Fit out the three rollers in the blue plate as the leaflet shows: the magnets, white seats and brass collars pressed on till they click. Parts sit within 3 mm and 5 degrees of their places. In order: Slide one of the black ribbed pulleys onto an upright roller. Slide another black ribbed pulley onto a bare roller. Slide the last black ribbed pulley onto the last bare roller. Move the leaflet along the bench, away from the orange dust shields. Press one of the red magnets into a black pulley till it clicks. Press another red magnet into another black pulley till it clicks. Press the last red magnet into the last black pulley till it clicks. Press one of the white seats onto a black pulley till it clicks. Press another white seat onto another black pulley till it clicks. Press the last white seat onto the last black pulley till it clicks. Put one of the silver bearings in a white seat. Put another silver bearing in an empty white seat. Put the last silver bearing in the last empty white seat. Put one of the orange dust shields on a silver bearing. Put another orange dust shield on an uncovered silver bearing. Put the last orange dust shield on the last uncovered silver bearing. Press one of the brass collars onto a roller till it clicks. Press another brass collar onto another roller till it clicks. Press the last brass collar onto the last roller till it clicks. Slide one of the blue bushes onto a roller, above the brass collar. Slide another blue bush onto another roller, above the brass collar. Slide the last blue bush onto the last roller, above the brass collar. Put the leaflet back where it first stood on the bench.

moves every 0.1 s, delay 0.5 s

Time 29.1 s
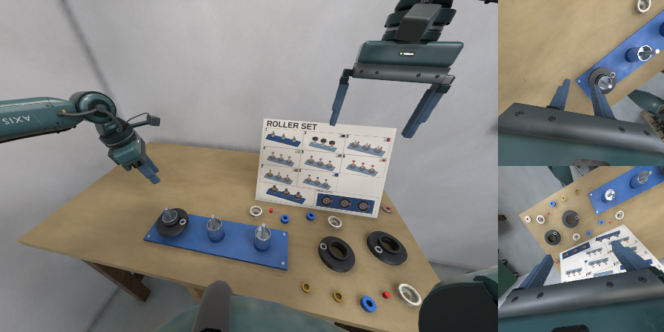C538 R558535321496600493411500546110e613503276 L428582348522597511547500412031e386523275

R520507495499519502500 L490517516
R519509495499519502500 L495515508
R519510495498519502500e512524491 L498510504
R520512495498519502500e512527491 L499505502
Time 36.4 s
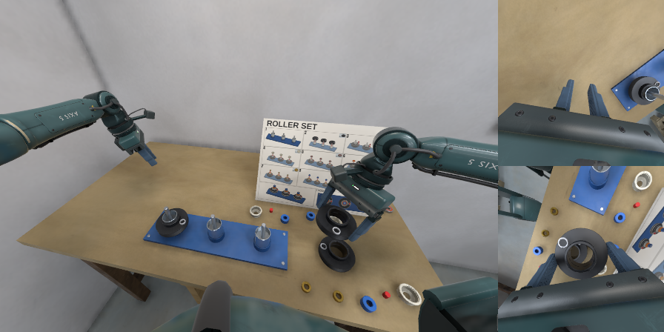C538 R551594312476596486451500587091e625534276 L414589371524596513547500412028e399533289

R463497502501481500500e464488532
R463498502500481501500e463491529
R463499502500481501500e462494527
R463499502500481501500
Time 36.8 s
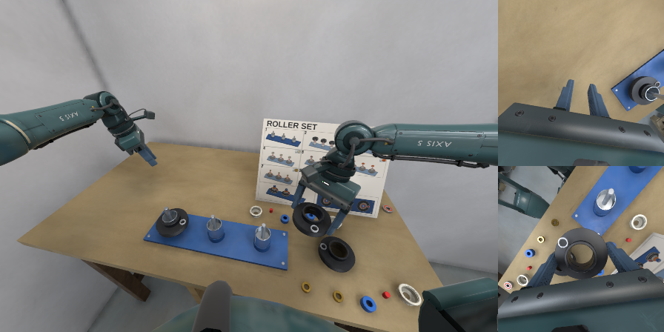C538 R536592313481596480429501570091e613528292 L414590371524596513547500412028e399533289

R464499502500481500500
R464499502500481500500
R464499502500481500500
R463500502500481501500
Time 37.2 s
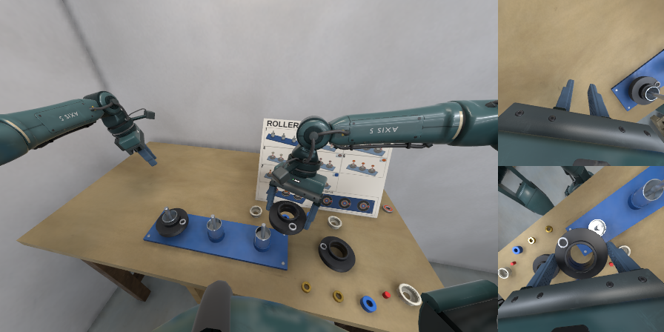C538 R519591314488596475411500545091e597523305 L414589371524596513547500412028e399533289

R463501502500481501500e457500511
R464501501500481501500
R464501501501481500500
R464503502501481500500
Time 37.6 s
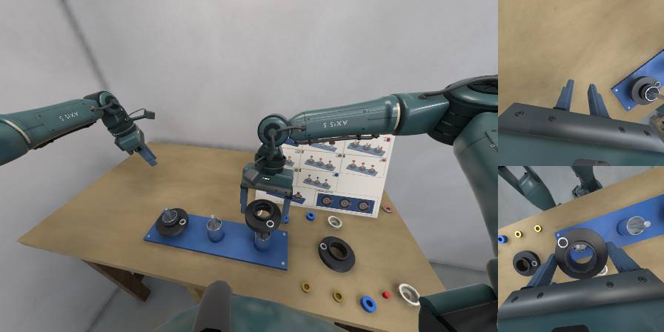C538 R506591315495596472402501522091e580524314 L414590371524596513547500412028e399533289

R465504502500482500500
R468507502500484501500
R473510501500486501500
R483516501501491500500
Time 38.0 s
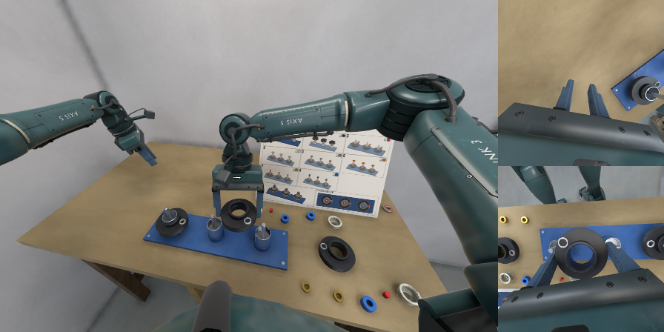C538 R489591316503596472400500491091e561524318 L414589371524596513547500412028e399533289

R493521500501496500500
R499518500
R500512500
R500505501
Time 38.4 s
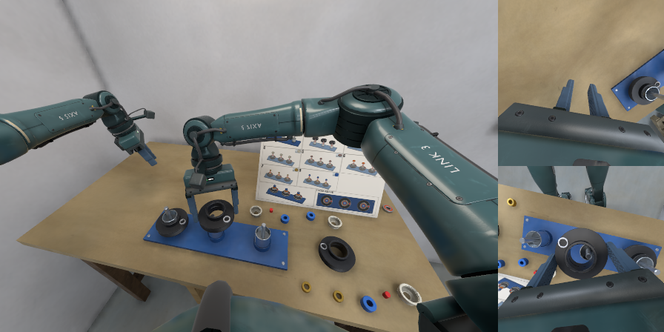C538 R476595317509596473405500469091e545529318 L414589371524596513547500412028e399533289

hold
hold
hold
R501500502
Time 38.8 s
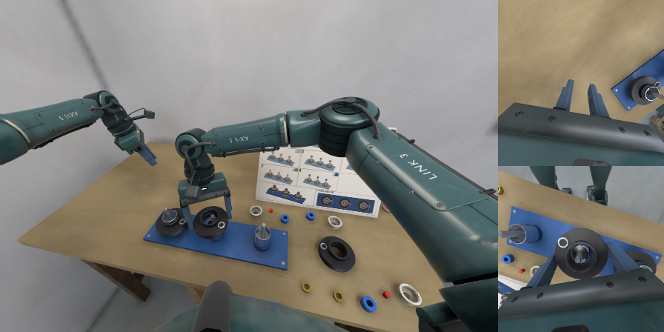C538 R475601317509596474406500467091e542533319 L414589371524596513547500412028e399533289

R503500504
R503501504
R502501503
R501501502
hold
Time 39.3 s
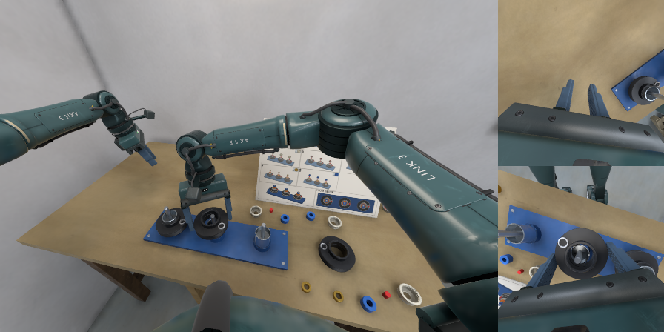C538 R476602317509596474406500467091e542533319 L414589371524596513547500412028e399533289

hold
hold
R500500500
R500501500
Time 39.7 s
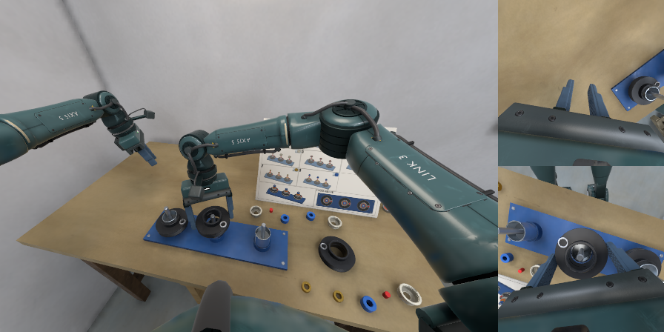C538 R476602319509596474405500467091e543533319 L414589371524596513547500412028e399533289

R500502500
R500503500
R500505500
R500507500
R500509500
R500509500500498500500
R500508500500494500500e496500499
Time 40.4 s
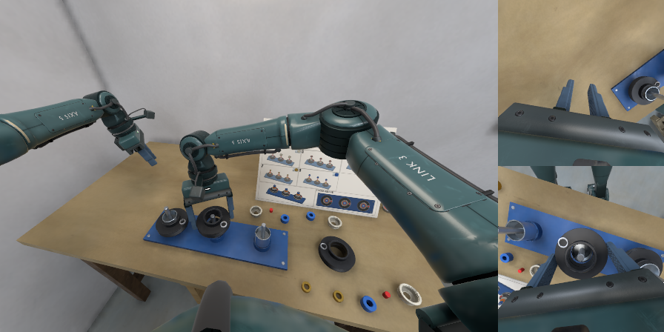C538 R477603319509596474405500467091e543534319 L414589371524596513547500412028e399533289

R500506500500489500500
R500504500500487500500
R500504500500486500500
R500503500500486500500
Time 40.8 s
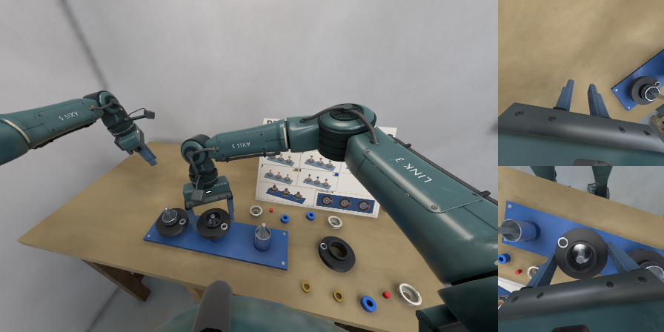C538 R477606319509596474406500467091e542536319 L414589371524596513547500412028e399533289

R500503500500487500500
R500503500500489500500
R500503500500492500500
hold
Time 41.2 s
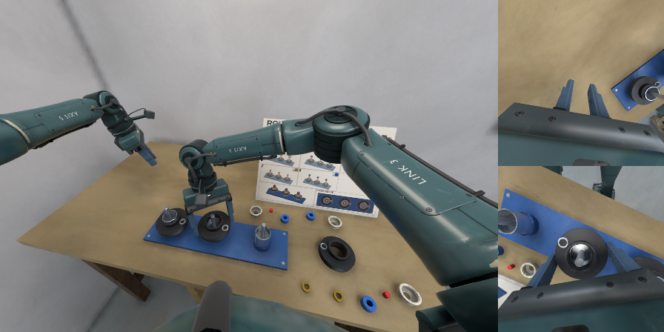C538 R477609319513596475412500453091e539536318 L414589371524596513547500412028e399533289

hold
R500500500
hold
hold
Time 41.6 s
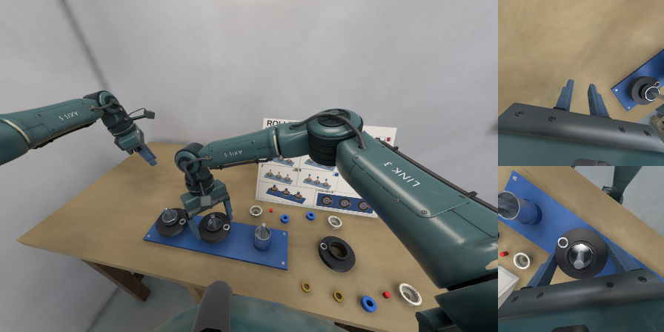C538 R477610319518596478421500438091e537537318 L414589371524596513547500412028e399533289

R500503500
R500506500
R500508500
R500507500
R500504500
R500502500500500500513
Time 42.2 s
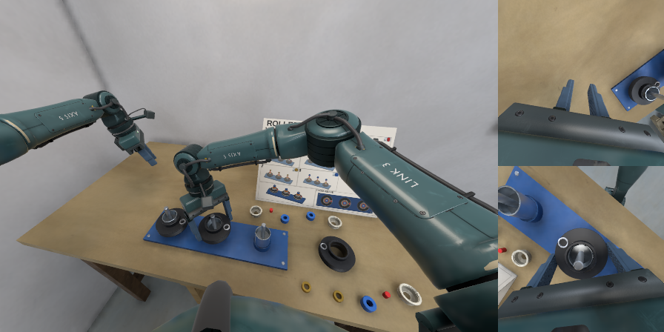C538 R477611319518596478422500437091e537538318 L414589371524596513547500412028e399533289

hold
hold
hold
hold
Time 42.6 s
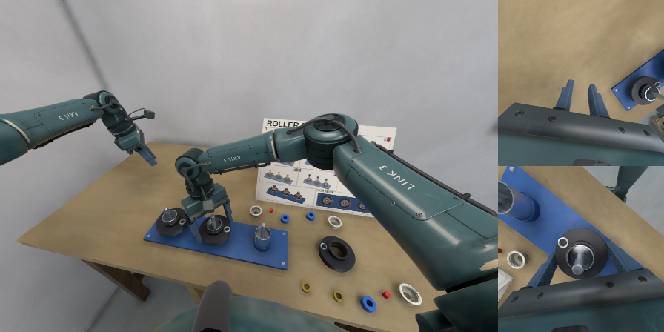C538 R477614319518596478422500437091e537539318 L414589371524596513547500412028e399533289

hold
hold
hold
R500494500
R500486500
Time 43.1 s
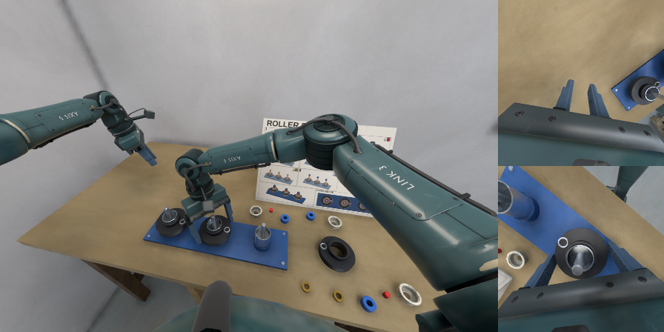C538 R477614319518596478422500437104e537539318 L414589371524596513547500412028e399533289

R500473500
R501464499500500500504
R504462500
R510468499
R523478497500500500500e526481501
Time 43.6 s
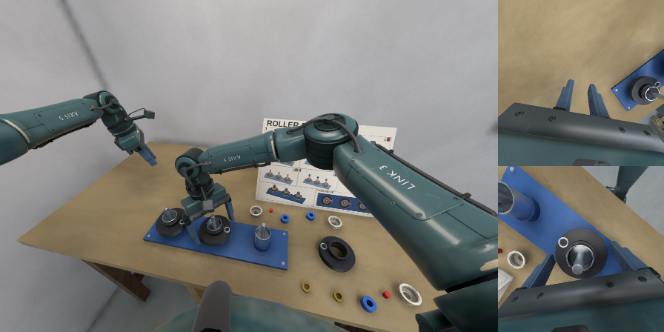C538 R477611319518596478422500437104e537538318 L414589371524596513547500412028e399533289

R538486495
R548493494501500501500
R553497493
R555500492501500501500
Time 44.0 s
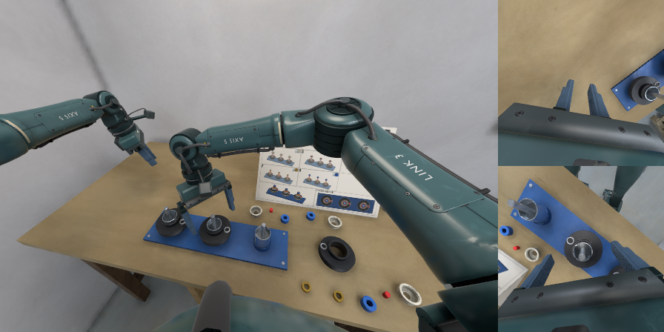C538 R479597319518596479422500437108e541530318 L414589371524596513547500412028e399533289

R555501493
R555502493501500500500e553497487
R555503493e553498483
R554504493501500500500e553501479
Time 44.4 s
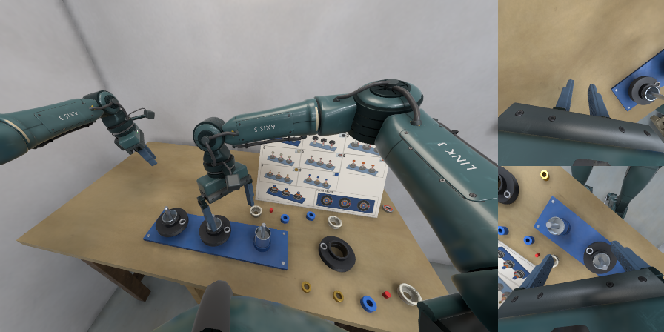C538 R497593316516597480422500437108e560525318 L414589371524596513547500412028e399533289

R555506493e553505475
R554508493500500500500e552508471
R554511493501500501500e549511466
R552515493e547513463
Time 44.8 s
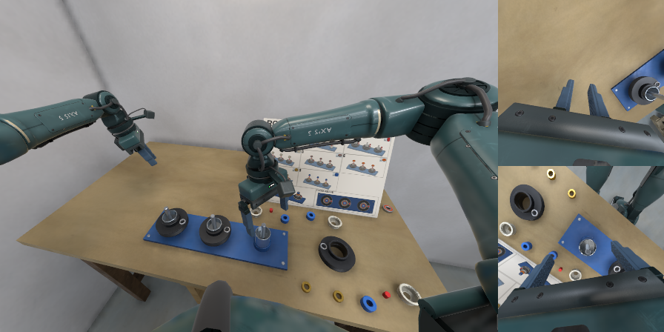C538 R519594312515597481423500437108e583525313 L414589371524596513547500412028e399533289

R549518493
R542521494
R534524496501500500500
R523525498
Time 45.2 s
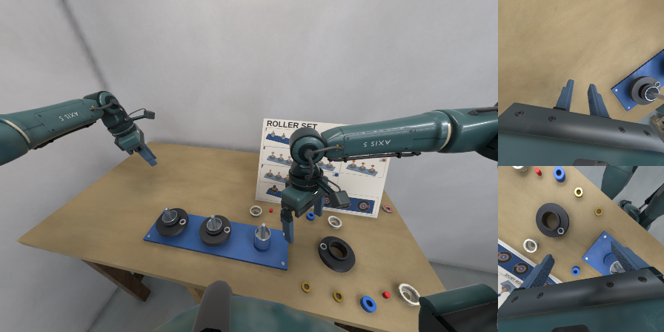C538 R544598309513598483422499437108e605528301 L414589371524596513547500412028e399533289

R513523498
R506517499
R502511500
R501506500
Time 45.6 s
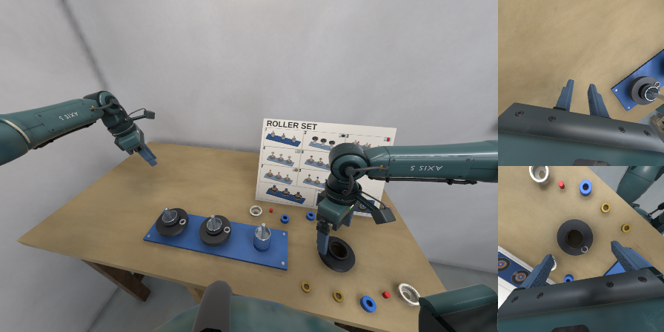C538 R559606306513598483422499437108e619535287 L414589371524596513547500412028e399533289

hold
hold
hold
R499502499
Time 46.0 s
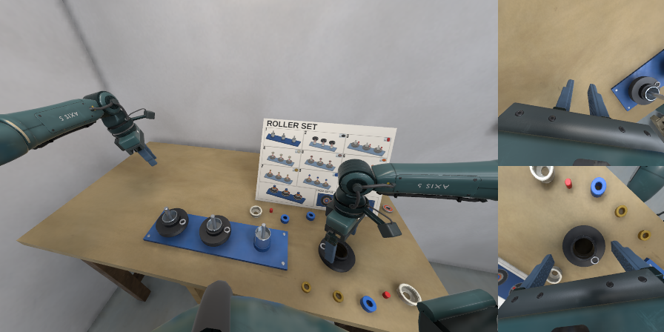C538 R563614306513598483422500437108e621538285 L414589371524596513547500412028e399533289

R498504497
R498507496
R498510497
R499512498
R500512499
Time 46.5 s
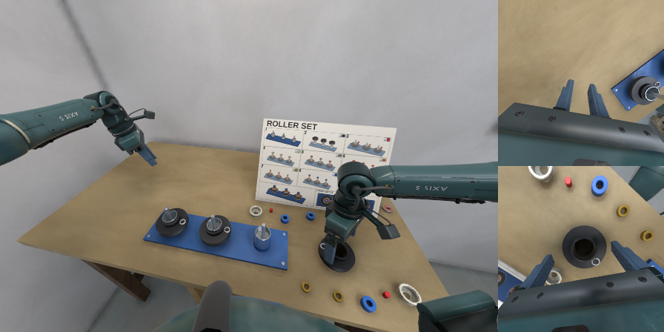C538 R563614306513598484422500437108e620538285 L414589371524596513547500412028e399533289

R500510500
R500508500
R500506500e499498502
R500504500
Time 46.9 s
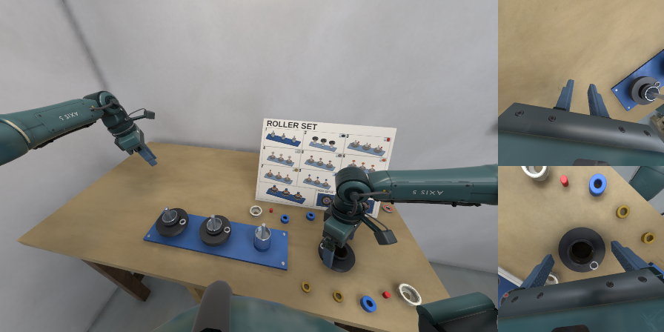C538 R562618304513598483422500437108e620539286 L414589371524596513547500412028e399533289

hold
hold
R500500500500500500460
R500500500500500500460
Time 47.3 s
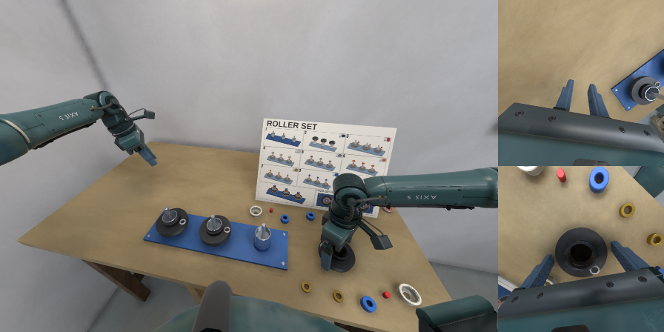C538 R562622304513598483422500437108e619540287 L414590371524596513547500412028e399533289

R500500500500500500460
R500500500500500500460
R500500500500500500490
R500500500500500500490
R500500500500500500490
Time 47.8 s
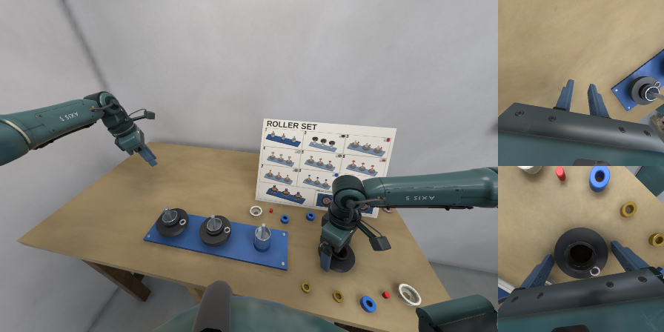C538 R562622304513598484422500437102e619540287 L414590371524596513547500412028e399533289

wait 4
R500493500500501500500
R499485500
R496472501500505500500
R493464501500510500500
R490465501500515499500
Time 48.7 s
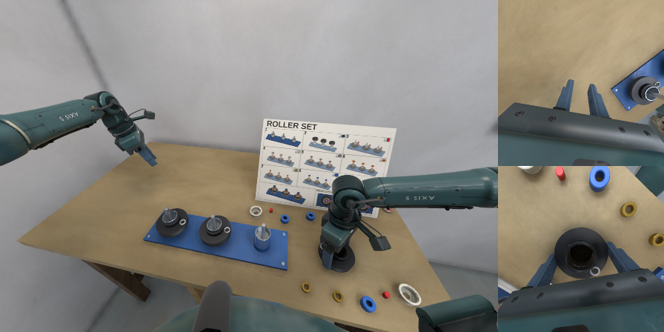C538 R562622304513598484422500437090e619540287 L414590371524596513547500412028e399533289

R488471502500518499500
R486478502499519500500
R486483502499519500500
R486486502500520500500e494492506
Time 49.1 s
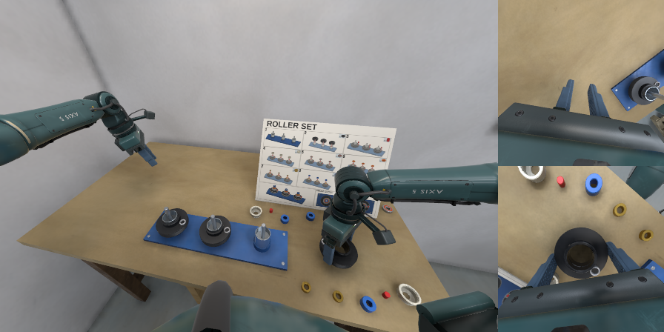C538 R560610305511598483416500445090e620537285 L414590371524596513547500412028e399533289

R487488503500520500500e496492504
R487490503500519501500e495494504
R487492502500519500500
R486492502500519500500
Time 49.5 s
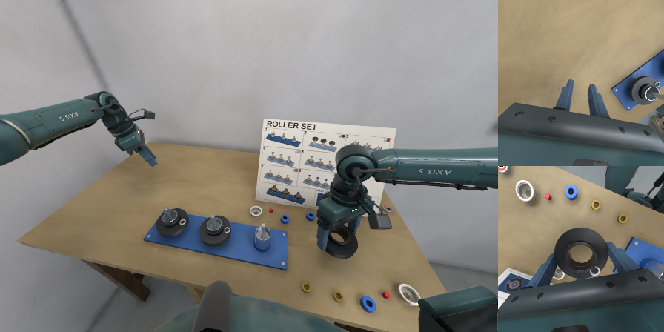C538 R556602305507598480406500467090e619534287 L414590371524596513547500412028e399533289

R486493502500520500500
R486494502500520501500
R486495502500519500500
R486495502500519500500
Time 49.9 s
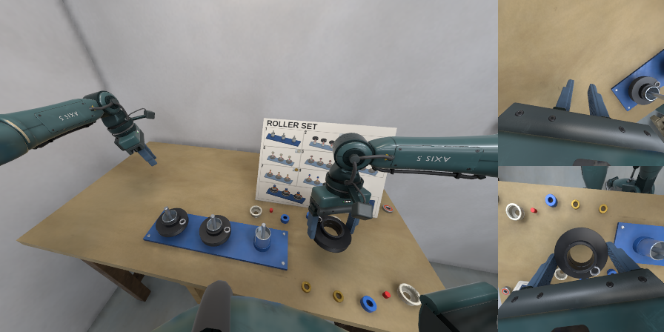C538 R550598306502598479400500495090e617531289 L414589371524596513547500412028e399533289

R487495502500519500500
R487496502500520501500e495495503
R487497502500519500500
R486497502500519500500
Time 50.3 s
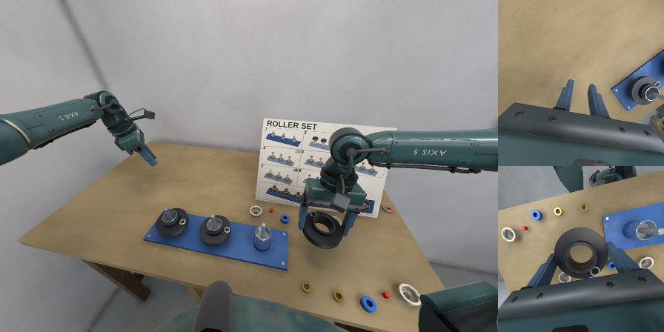C538 R544595307495598479403500523090e615530291 L414589371524596513547500412028e399533289

R486497502500519500500
R486498502500520500500
R487498502500520500500
R487498502500519500500
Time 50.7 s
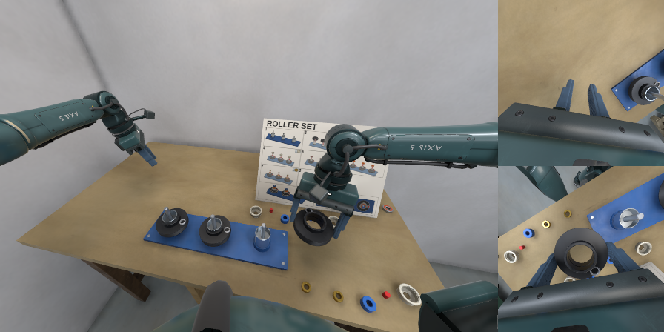C538 R539593308490598481413500549090e613528293 L414589371524596513547500412028e399533289

R486498502500519500500
R486499502500519500500e494493505
R487499502500520500500
R487499502500520500500
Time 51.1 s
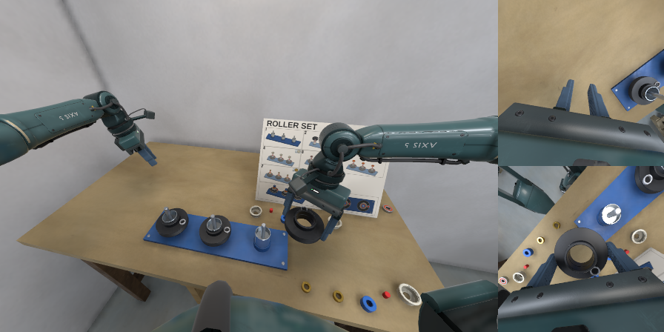C538 R533593309485598485430501572090e611527295 L414589371524596513547500412028e399533289

R486499502500519500500
R486499502500519500500
R487500502500519500500
R487500502500520500500
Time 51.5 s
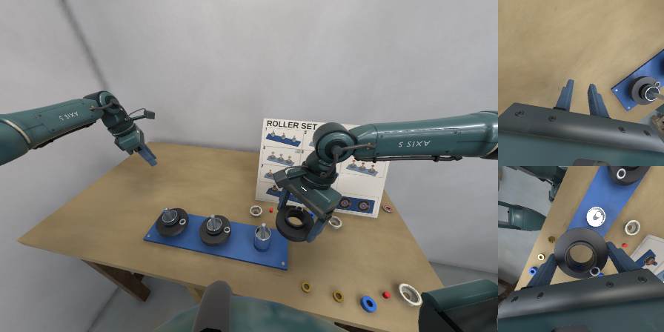C538 R527592310482598490453500588090e608525297 L414589371524596513547500412028e399533289

R487501502500520500500
R486501502500519500500e488490507
R486502502500519500500
R486502502500520500500
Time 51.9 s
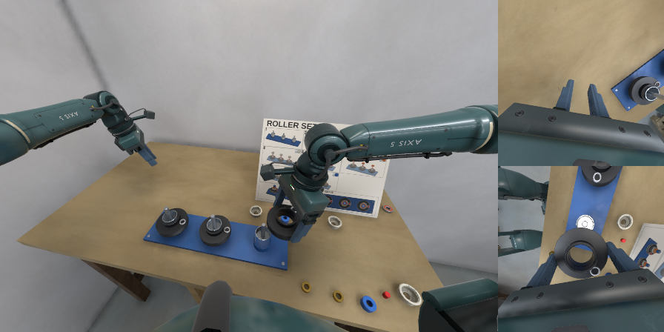C538 R522592311480598495479501598090e604523300 L414589371524596513547500412028e399533289

R487504502500519500500
R488506501500517500500
R490509501500515500500
R494515501500510500500
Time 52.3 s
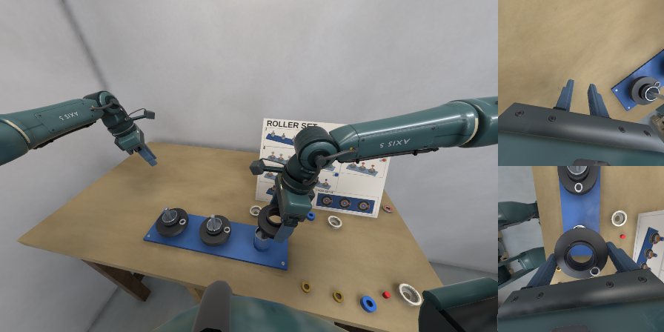C538 R516593312480598501507500600090e599520303 L414589371524596513547500412028e399533289

R497521501
R499519500
R500512499
R500505500
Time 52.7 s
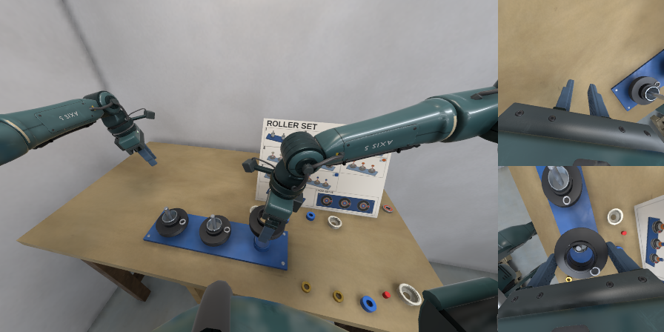C538 R511595313481598506532500595090e593519307 L414589371524596513547500412028e399533289

hold
R500500500500501500500
hold
hold
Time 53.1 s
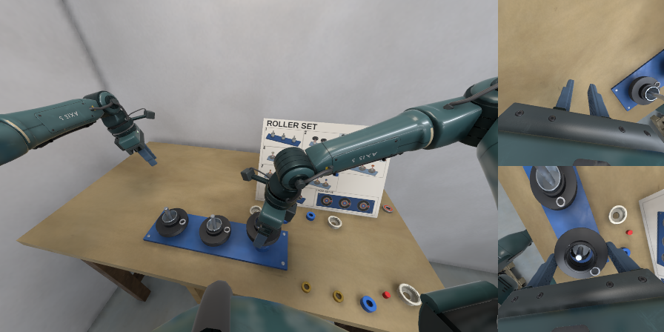C538 R510602313481598507535500593090e591523309 L414589371524596513547500412028e399533289

R500500499
R500501498
R500502498
R500503499
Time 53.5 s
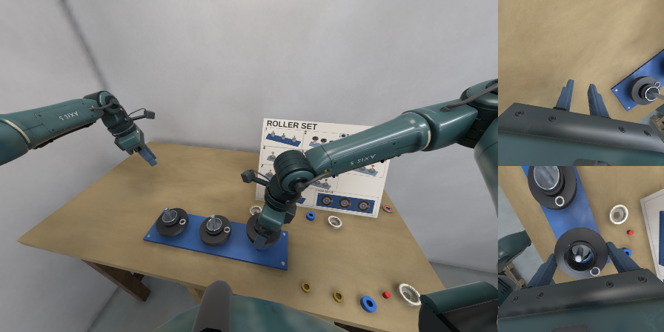C538 R510603313481598507536500593090e590523309 L414589371524596513547500412028e399533289

R500505499
R500507500
R500509500
R500510500500502500500
R500508500500507500500e496500502
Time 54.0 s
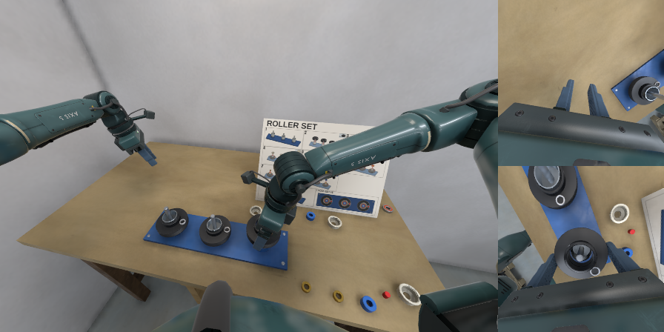C538 R510604312481598507536500593090e590523310 L414589371524596513547500412028e399533289

R500505500500511500500
R500504500500513500500
R501504500500514500500
R501503500500514500500
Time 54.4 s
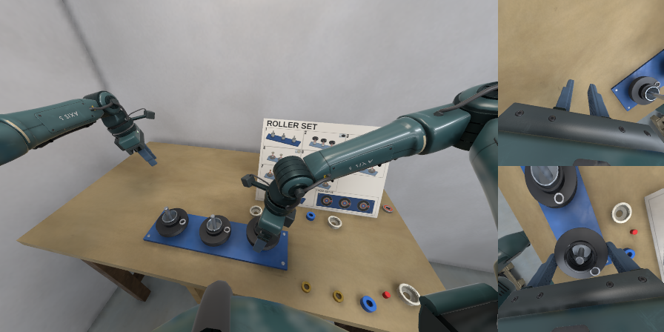C538 R510607312481598507536500593090e590525310 L414589371524596513547500412028e399533289

R501503500500513500500
R501504500500510500500
R500504500500507499500
R500502500500504499500
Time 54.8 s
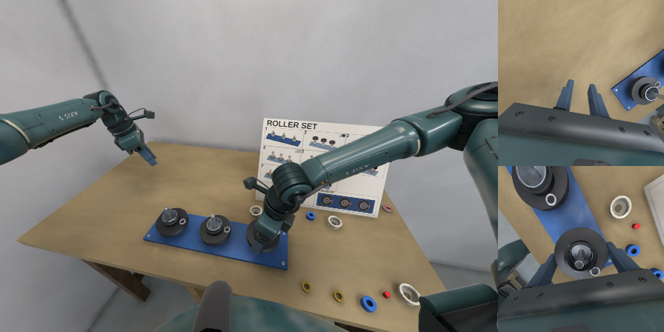C538 R510609312482598510551500586090e588525311 L414589371524596513547500412028e399533289

hold
hold
R500503500
R500506500
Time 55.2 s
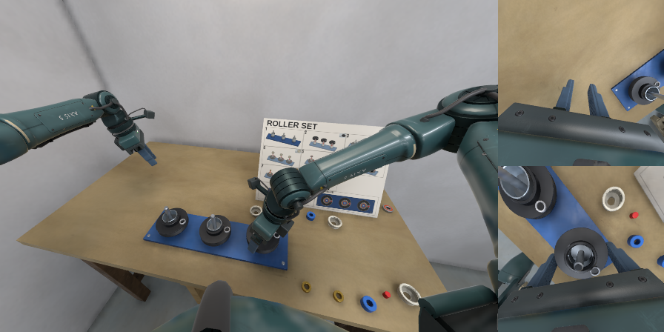C538 R510610312484598513564500577090e587527312 L414589371524596513547500412028e399533289

R500508500
R500507500
R500504500
R500502500500500500513
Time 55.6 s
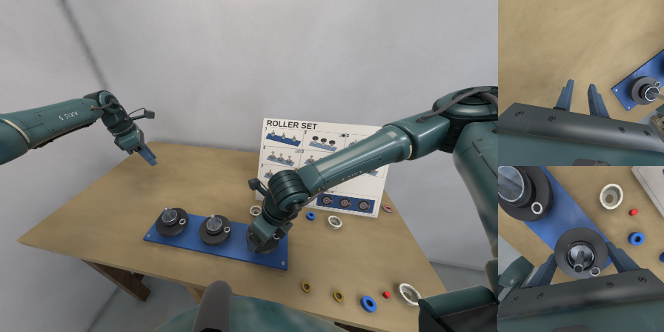C538 R510611312485598514566500575090e586527312 L414589371524596513547500412028e399533289

hold
hold
hold
hold
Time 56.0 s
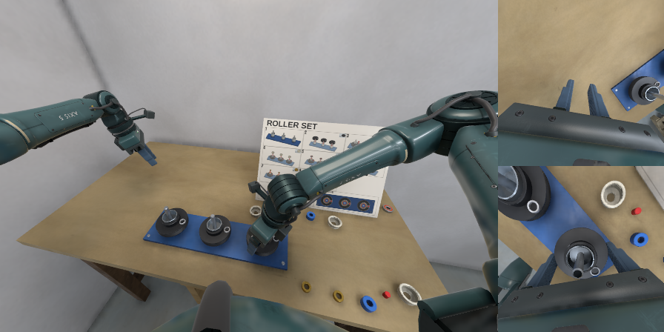C538 R510614312485598514566500575090e586529313 L414589371524596513547500412028e399533289

hold
R500493500 L500493499500501500500
R500485500 L499486495500502500500
R500471500e506482494 L496479484500507500500
R501460500500500500460e509475490 L493478472500512500500
R503451501500500501460e515473485 L490482464500516500500
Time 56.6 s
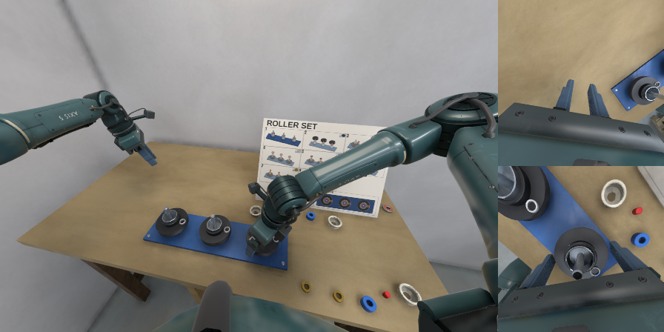C538 R510614312485598514566500575103e585529313 L414589371524596513547500412028e399533289

R508449503501499503460e524477479 L489490460500517500500
R519453508502497507460 L490496461499517500500e475494472
R531461512503496511460 L492499465499515499500
R541471515504496515461 L494504472499512499500
